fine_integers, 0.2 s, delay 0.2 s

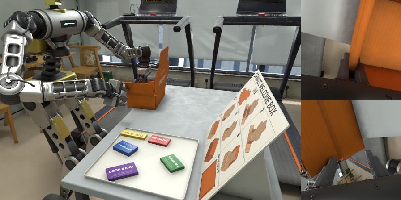R 403 -48 835, 11 85 -51, -6 -51 -86, 60. L 407 227 799, 1 0 -100, 4 -100 0, 9. Base. Camera 836 -936 1219, -30 88 -38, 95 32 -1
40279,-4814,83513,-21031,1322,-851,5994,40721,22698,79861,-31374,-558,-162,902,0,0,0

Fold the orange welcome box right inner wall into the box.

40582,941,84796,-21805,420,-187,6000,40526,22490,79565,-31424,-18,-19,44,14,5,0
